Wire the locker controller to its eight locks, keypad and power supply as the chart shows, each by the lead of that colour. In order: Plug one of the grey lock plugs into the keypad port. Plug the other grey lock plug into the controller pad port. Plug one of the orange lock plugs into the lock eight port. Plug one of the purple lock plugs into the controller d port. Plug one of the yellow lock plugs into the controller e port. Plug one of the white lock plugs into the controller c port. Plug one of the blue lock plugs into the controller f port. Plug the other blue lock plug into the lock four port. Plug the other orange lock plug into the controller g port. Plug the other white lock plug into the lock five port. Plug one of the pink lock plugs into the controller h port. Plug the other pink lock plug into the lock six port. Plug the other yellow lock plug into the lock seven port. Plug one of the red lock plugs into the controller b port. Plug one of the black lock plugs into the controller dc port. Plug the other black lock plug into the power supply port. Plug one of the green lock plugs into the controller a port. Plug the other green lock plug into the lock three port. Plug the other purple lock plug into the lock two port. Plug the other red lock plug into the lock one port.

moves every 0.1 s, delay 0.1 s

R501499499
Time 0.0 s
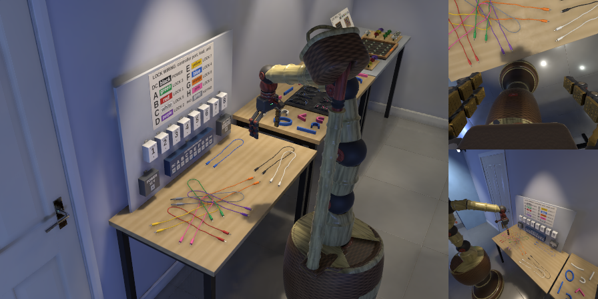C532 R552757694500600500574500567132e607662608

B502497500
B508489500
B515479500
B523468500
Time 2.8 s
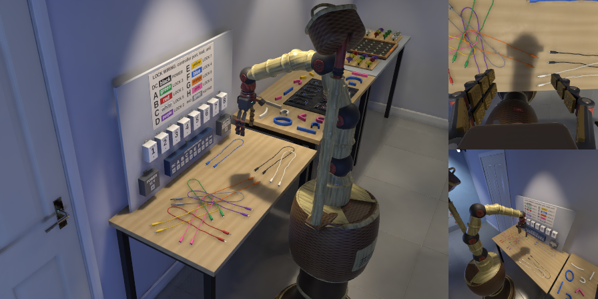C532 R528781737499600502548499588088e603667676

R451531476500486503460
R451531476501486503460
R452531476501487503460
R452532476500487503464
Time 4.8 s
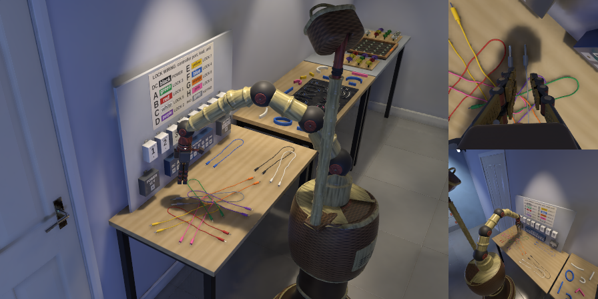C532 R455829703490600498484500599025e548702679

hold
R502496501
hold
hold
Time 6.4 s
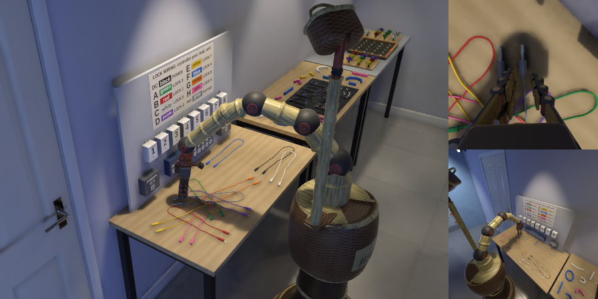C532 R455852705489599498483500599025e540715682

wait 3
R502498500
hold
R502497500
hold
hold
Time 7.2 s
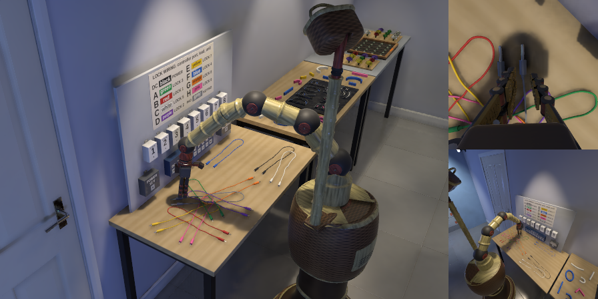C532 R455852705489599498483500599025e540715682

hold
R502500500
R502501500500500500475
hold
hold
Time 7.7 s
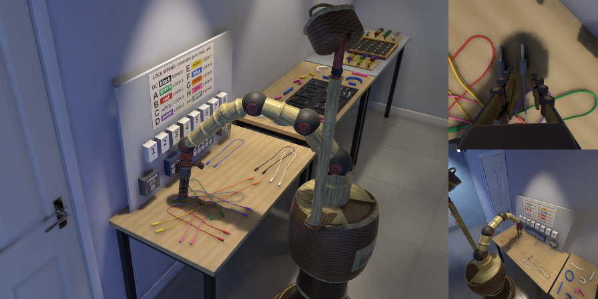C532 R455853705490599498483500599025e540715682

R501498499
hold
hold
hold
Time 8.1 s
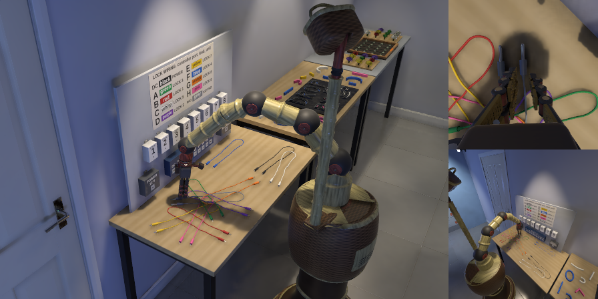C532 R455853704489599498483500599009e540715682

hold
hold
hold
R501498500500500500525
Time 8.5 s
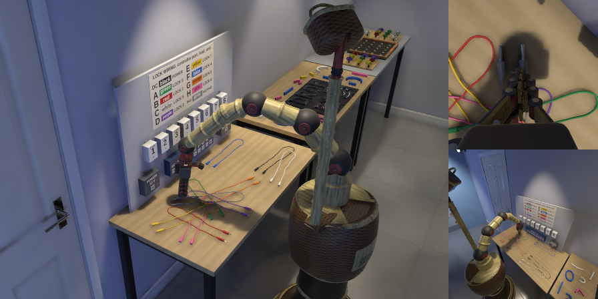C532 R455853704489599498483500599000e540715682

hold
hold
hold
hold
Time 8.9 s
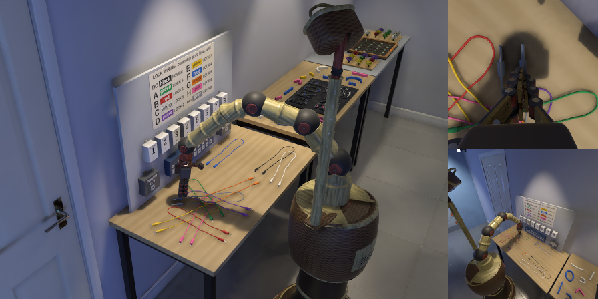C532 R455853704490599498483500599003e540715682

hold
hold
hold
hold
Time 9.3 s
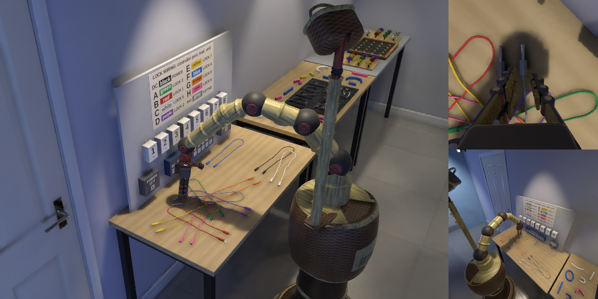C532 R455853704490599498483500599025e540715682

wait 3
R500505500500501500500
R498512500500502500500
R498513499
R500507500
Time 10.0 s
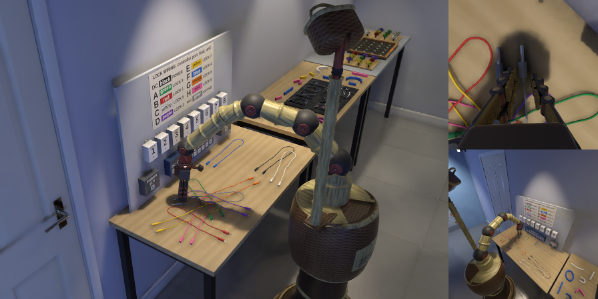C532 R454857704490599498485500599025e538719682

R502502500
hold
hold
R502501500500500500475
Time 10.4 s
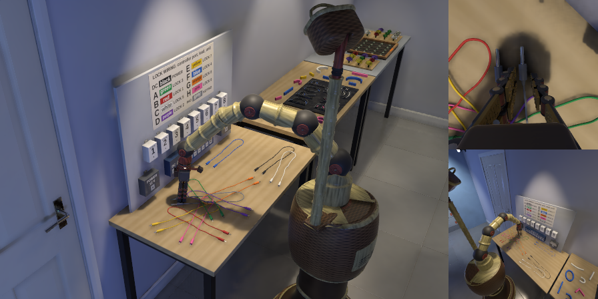C532 R454857704490599498485500599025e538719682

hold
hold
hold
hold
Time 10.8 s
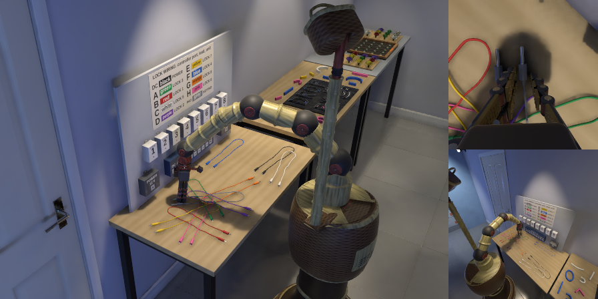C532 R454857704490599498485501599019e538719682

R502500501
hold
hold
hold
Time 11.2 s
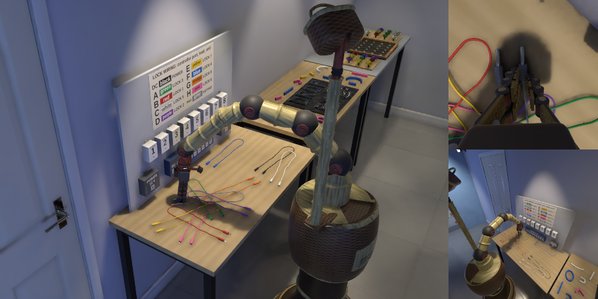C532 R454858704490599498485501599013e538719682

hold
hold
hold
R506481501
R511462501500500501500
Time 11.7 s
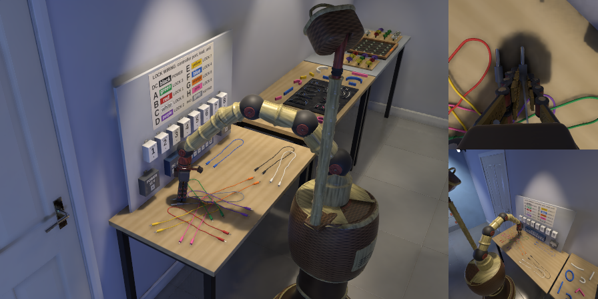C532 R454857704490599498485500599012e539718682

R516443500
R523437498
R525434497500500500500
R526435496
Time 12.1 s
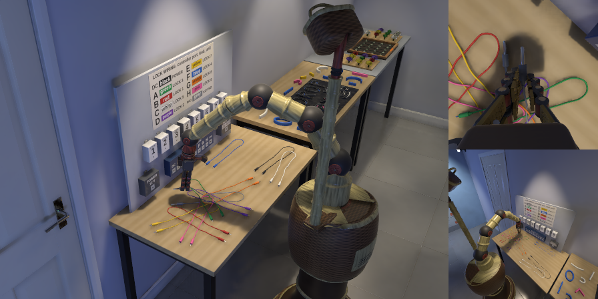C532 R461835704488599498485500599012e552699679

R525436497499500500500
R526435497
R526435497
R525434497500500500500
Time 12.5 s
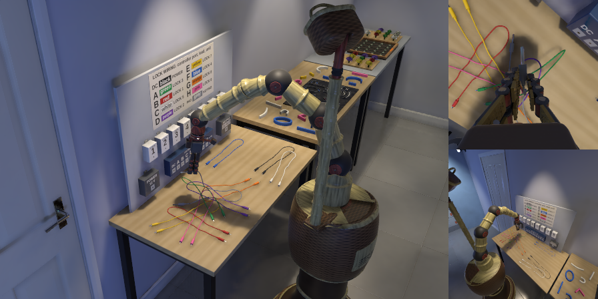C532 R471809703487599498485500599012e569683675

R523434497500500501500
R521432498499500501500
R517431498499500502500
R513431498499500502500
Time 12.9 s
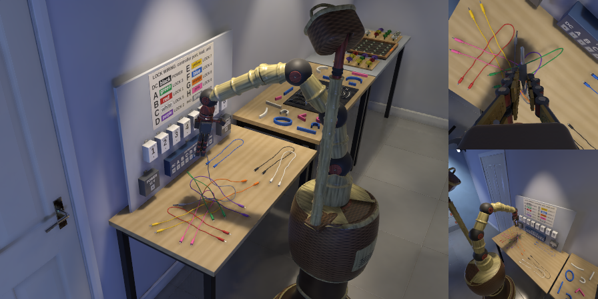C532 R480782702484599498485500599012e586672670

R509431498499500503500
R506430499499500504500
R503430500499500505500
R501429500499500506500
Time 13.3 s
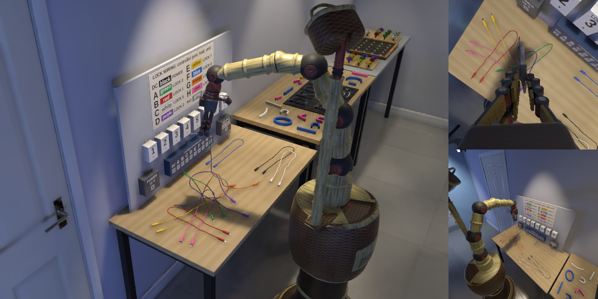C532 R483754701478598497485500599012e597666667

R500430499498500506500
R499430499498500506500
R499430500499500506500
R500431500499500507500
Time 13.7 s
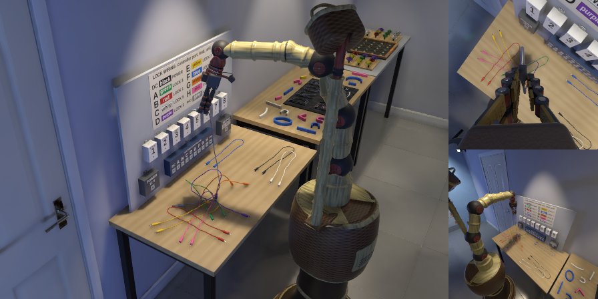C532 R482725701470595495486500599012e602663666

R500431500499500507500
R500430500499500507500
R500431499499500506500
R500432499499500506500
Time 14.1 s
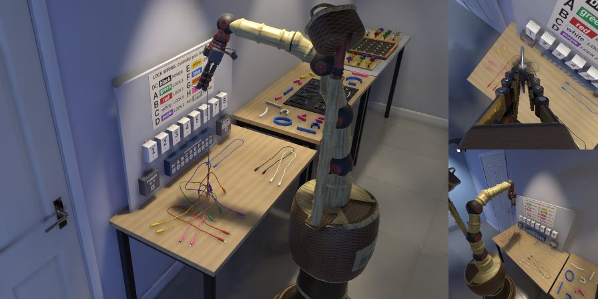C532 R482696701461592494486500599012e601662667

R500432499499500506500
R500434500499500507500
R500443500499500506500
R501455500499499505500
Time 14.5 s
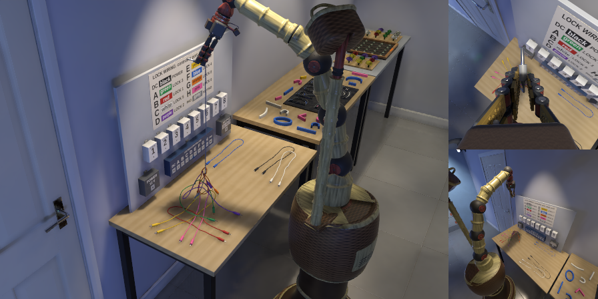C532 R481669701453588493486500599012e593665671

R501474500
R501490500500500501500
hold
hold
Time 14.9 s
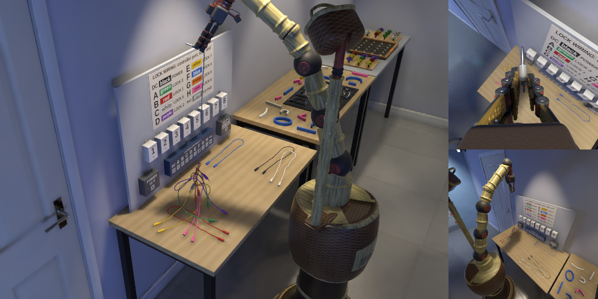C532 R480660701451587492485500599012e589667673

hold
hold
R503499501
R503500500
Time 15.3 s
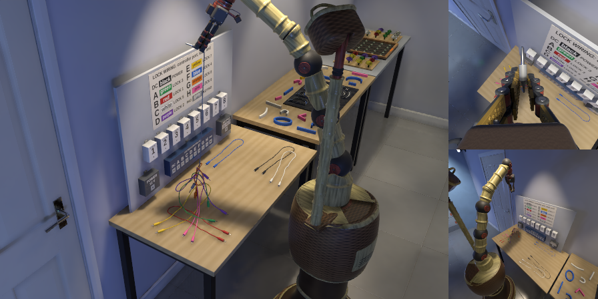C532 R480660701451587492485500599012e589666673

hold
hold
hold
R503498500
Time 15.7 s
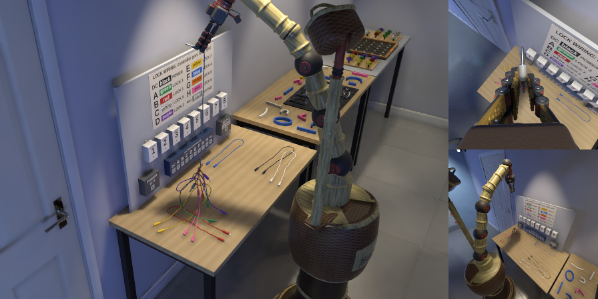C532 R481660701451587492485500599012e589666673

hold
R503489500499500503500
R502472500499500509500
R502455500498500515500
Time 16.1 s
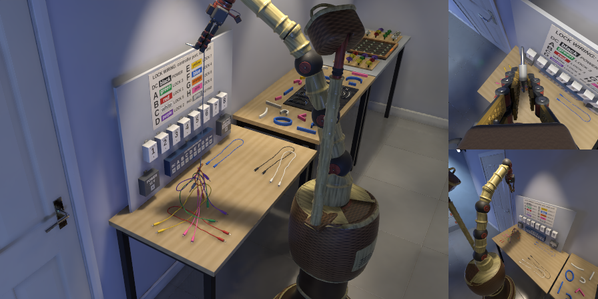C532 R480658701448585492485501599012e590666673

R503445500497500520500
R503441500497500522500
R502439499497500522500
R500443499497500520500
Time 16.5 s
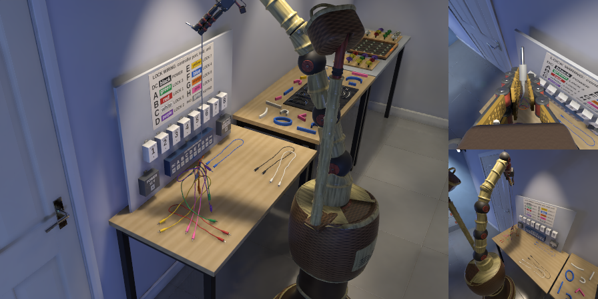C532 R481632701425565488485500599012e594665675

R499452500498500517500
R500466501498500513500
R502483500
hold
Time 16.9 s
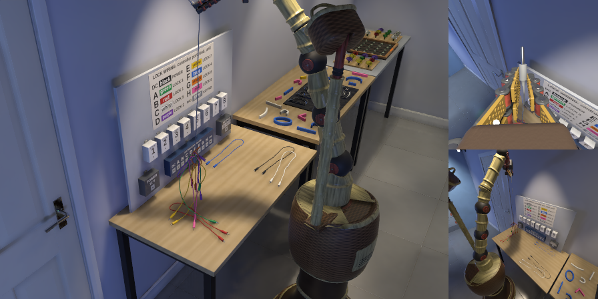C532 R480618701415551487485501599012e595665676

hold
hold
hold
hold
